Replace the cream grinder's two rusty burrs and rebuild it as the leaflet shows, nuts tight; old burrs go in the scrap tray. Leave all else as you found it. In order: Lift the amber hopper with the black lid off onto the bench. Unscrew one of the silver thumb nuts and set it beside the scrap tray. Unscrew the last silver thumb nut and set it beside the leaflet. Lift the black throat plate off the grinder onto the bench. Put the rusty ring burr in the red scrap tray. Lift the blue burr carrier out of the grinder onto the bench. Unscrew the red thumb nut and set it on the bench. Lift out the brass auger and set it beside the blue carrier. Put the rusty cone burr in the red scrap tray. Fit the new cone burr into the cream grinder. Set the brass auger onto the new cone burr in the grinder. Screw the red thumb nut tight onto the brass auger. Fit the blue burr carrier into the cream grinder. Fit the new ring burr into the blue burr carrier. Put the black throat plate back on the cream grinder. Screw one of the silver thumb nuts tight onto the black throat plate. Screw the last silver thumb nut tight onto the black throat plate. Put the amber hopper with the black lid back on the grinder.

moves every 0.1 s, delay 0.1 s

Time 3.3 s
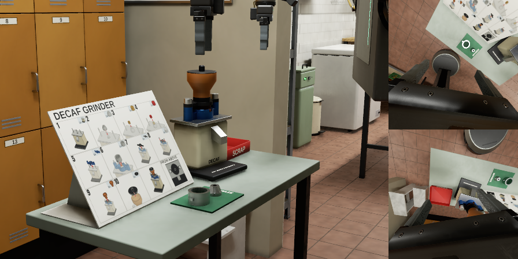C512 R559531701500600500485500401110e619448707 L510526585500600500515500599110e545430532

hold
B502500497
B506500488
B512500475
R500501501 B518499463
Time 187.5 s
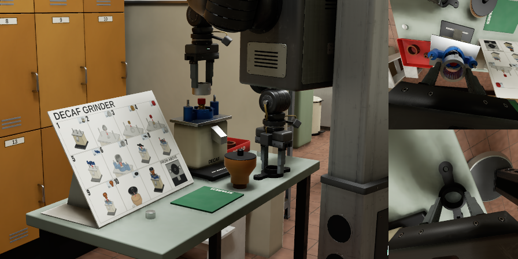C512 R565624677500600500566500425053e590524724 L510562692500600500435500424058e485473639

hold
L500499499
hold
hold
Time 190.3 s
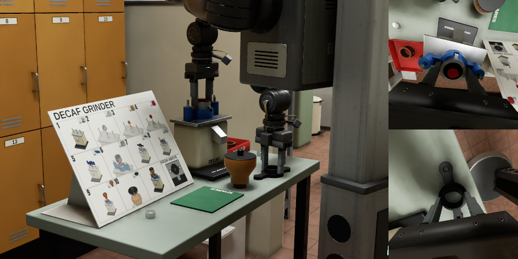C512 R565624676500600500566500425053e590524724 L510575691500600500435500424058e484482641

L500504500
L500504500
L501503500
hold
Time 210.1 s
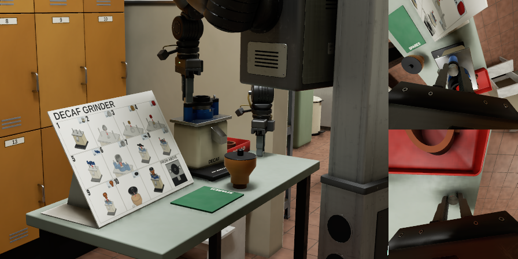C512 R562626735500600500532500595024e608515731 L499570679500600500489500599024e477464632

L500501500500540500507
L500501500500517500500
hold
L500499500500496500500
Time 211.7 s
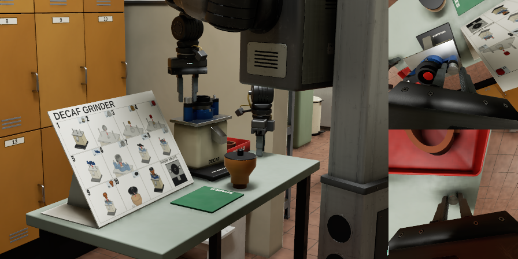C512 R562626735500600500532500595024e608515731 L499570679500600500413500451031e469478631

L501499499500436500500e500500500
L500499499500436500500e500500500
L499500500500436500500e500500500
L500500500500435500500e502498501
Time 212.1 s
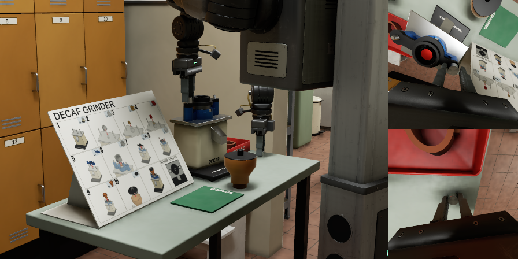C512 R562626735500600500532500595024e608515731 L499570679500600500483500401031e469478631

L501500500499436500500e501501501
L501499500499435500500e501501501
L500500500500436500500e499502500
L500500500500436500500e499499499
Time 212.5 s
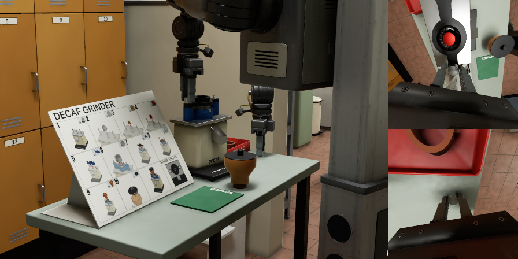C512 R562626735500600500532500595024e608515731 L499570679500600500566500425031e469478631

L500500499500435500500e499500499
L500500499500440500487e501497500
L500500500500461500500
L500500500500483500500
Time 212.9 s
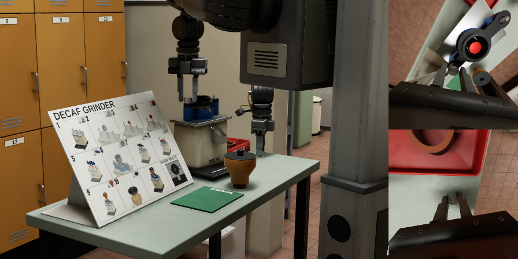C512 R562626735500600500532500595024e608515731 L499570679500600500600500493025e469478631

hold
L500500500500504500500e501495499
L500500500500525500500e504491500
L500500500500548500500
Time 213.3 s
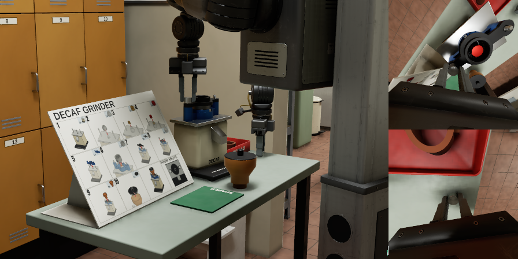C512 R562626735500600500532500595024e608515731 L500570679500600500599500484024e470476631

L500500500500562500490
L500500500500565500500e508484501
L500500500500564500500
L500500500500564500500
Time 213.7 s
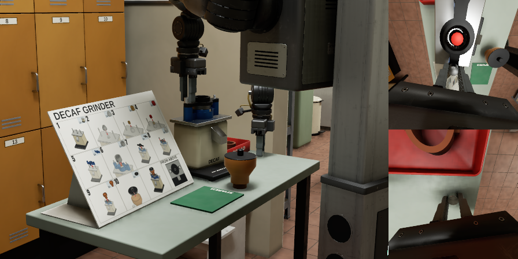C512 R562626735500600500532500595024e608515731 L500570679500600500551500414024e473471631

L500500500500564500500e510485501
R500500500 L499500500500565500500
L499500500500565500500
L499500500500565500500e506492500
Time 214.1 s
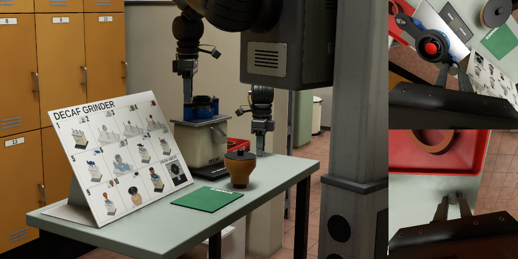C512 R562626735500600500532500595024e608515731 L500570679500600500465500406024e477465632

L499500500500565500500e503497500
L500500500500565500500e502498500
L500500500500564500500e500500500
L500500500501565500500e499500500
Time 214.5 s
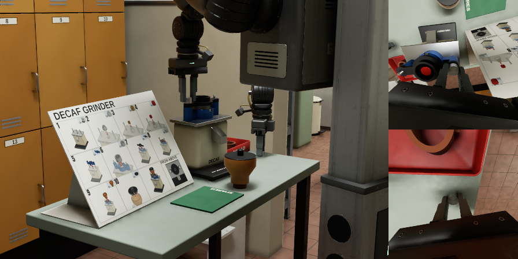C512 R562626735500600500532500595024e608515731 L500570679500600500405500469024e478464632

L500500500501565500500e499501500
L500500500500565500500e499501500
L500500500500565500500e500500500
L500500500500565500500e500501500
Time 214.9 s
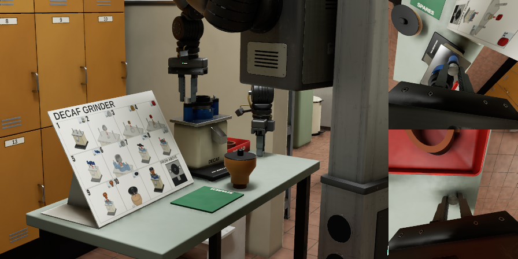C512 R562626735500600500532500595024e608515731 L499570679500600500416500555024e477464632

L500500500500565500500e500500500
L500500500500564500500e501499500
L500500500500565500500e500499500
L500500500501561500510
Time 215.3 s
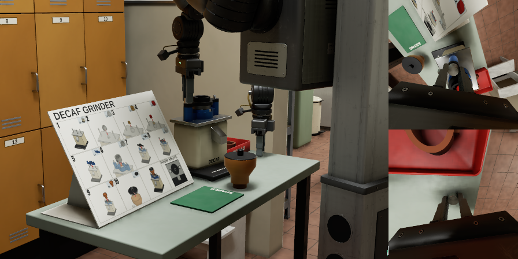C512 R562626735500600500532500595024e608515731 L499570679500600500491500600024e478464632

L500500500501540500507
L500500500500517500500
hold
hold
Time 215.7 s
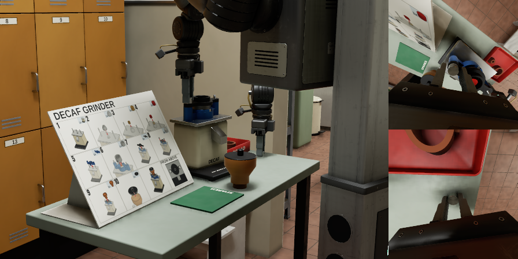C512 R562626735500600500532500595024e608515731 L499570679500600500527500596034e479463632

hold
hold
hold
hold
L500500500500475500500
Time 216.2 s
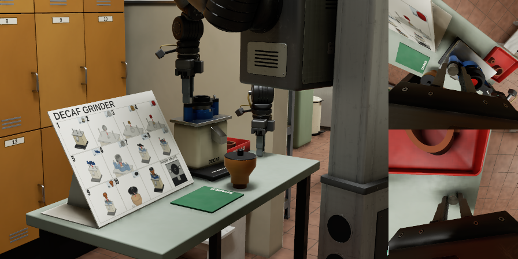C512 R562626735500600500532500595024e608515731 L499570679500600500526500596031e479463632

L500500500500450500500
L500500500500437500500
L499500500500436500500
L500500499500436500500
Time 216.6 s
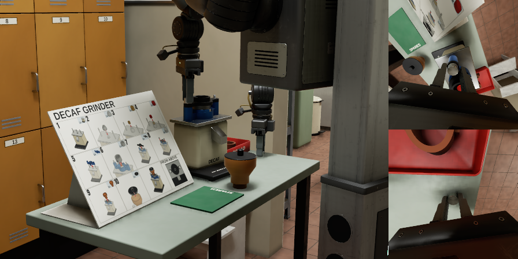C512 R562626735500600500532500595024e608515731 L499570679500600500462500592031e475467632

L500500499500436500500
L500500500500436500500
L500500500500436500500
L500500500500436500500
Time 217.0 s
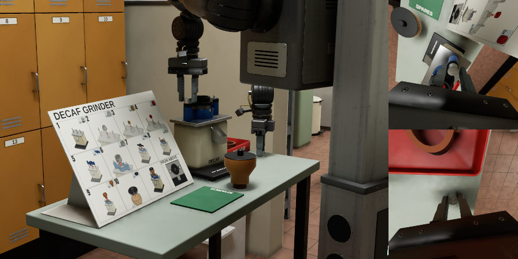C512 R562626735500600500532500595024e608515731 L499570679500600500401500517031e470475631

L500500500500436500500
L500500500500435500500e499507501
L500500500500435500500e501501501
L501500500499436500500e503496501
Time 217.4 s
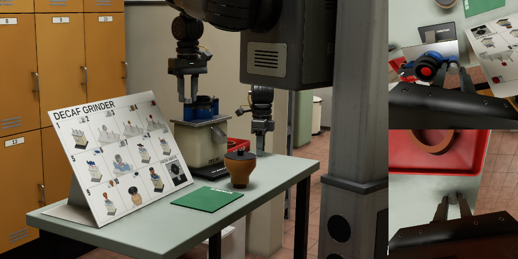C512 R562626735500600500532500595024e608515731 L499570679500600501425500434031e469478631

L500500499499436500500
L500500500500436500500e501498500
L500500500500435500500
L500500500500436500500e501497500
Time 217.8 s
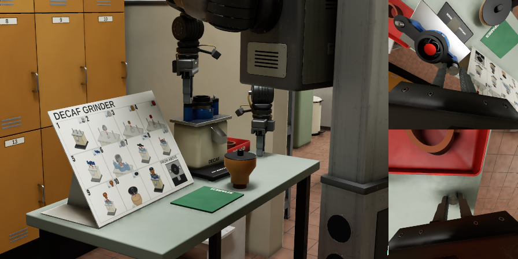C512 R562626735500600500532500595024e608515731 L499570679500600500504500400031e469478631

L500500499500435500500
L500500500500436500500e501497500
L500500500500436500500
L500499500500435500500e501497500
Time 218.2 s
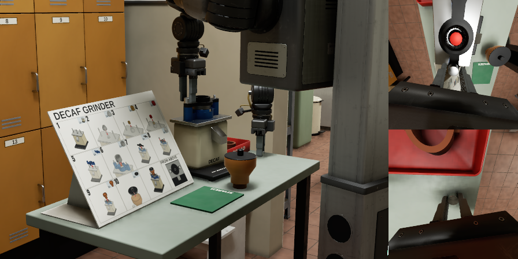C512 R562626735500600500532500595024e608515731 L499570679500600500581500441031e469479631

L500500499500440499487e500500500
L500500499500460500500
L500500500500483500500
hold
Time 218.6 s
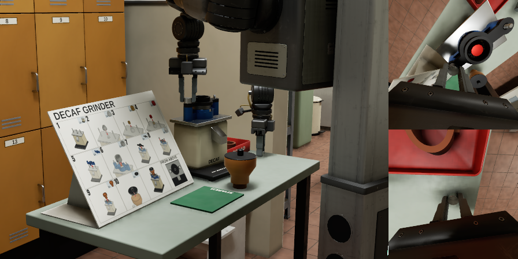C512 R562626735500600500532500595024e608515731 L500570679500600500600500494024e469479631

L500500500500504500500
L500500500500525500500
L500500500500548500490
L500500500500561500500e507485501
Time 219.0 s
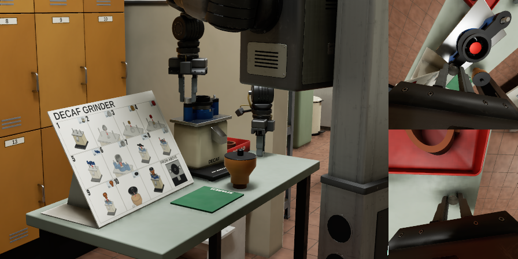C512 R562626735500600500532500595024e608515731 L499570679500600500593500463024e469477631

L500500500500564500500
L500500500500565500500
L500500500500565500500e509485501
L500500500500565500500
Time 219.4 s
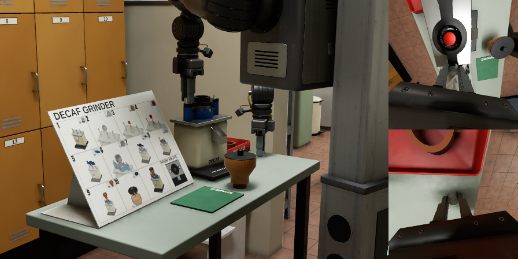C512 R562626735500600500532500595024e608515731 L499570679500600500530500404024e472471631

L500500500500565500500
L500500500500565500500e511486502
L500500500500565500500
L500500500500564500500e507491501
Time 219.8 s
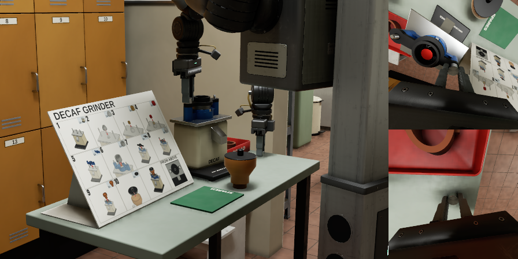C512 R562626735500600500532500595024e608515731 L499570679500600500443500418024e477465632

L500500500501564500500e503496500
L500500500501565500500e501498500
L500500500501565500500e498502500
L500500500500565500500
